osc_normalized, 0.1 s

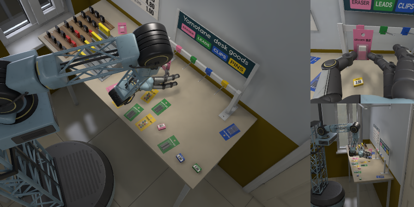R 709 137 973, 94 33 -10, 33 -94 0, 28, tips 0 -27 175, 30 95 176, 0 25 178, -30 95 176. Base. Camera 303 -620 2087, 23 45 -86, 92 -39 4

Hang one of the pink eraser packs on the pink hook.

[0.037, 0.021, -0.003, 0.000, 0.000, 0.000, 0.82, 0.000, 0.000, 0.000, 0.000, 0.000, 0.000, 0.000, 0.000, 0.000, 0.000, 0.000, 0.000, 0.000, 0.000, 0.000]
